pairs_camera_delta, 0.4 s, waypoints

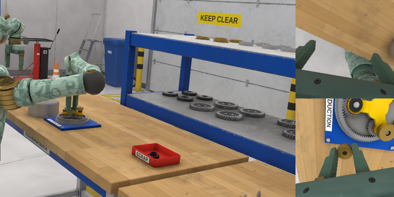R -338 49 1901, -9 98 19, 54 -11 83, 28. L -708 -168 2269, -9 98 20, 76 20 -62, 110. Base. Camera 537, 9 -98 -19

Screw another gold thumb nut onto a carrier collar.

R: position x=-30 y=-30 z=+46 rotation rx=+4.8 ry=-50.4 rz=-9.6 grip=-28 | L: position x=+0 y=+0 z=+0 rotation rx=+0.0 ry=+0.0 rz=-0.1 | base forward=+0 left=+0 turn_left=+0.0
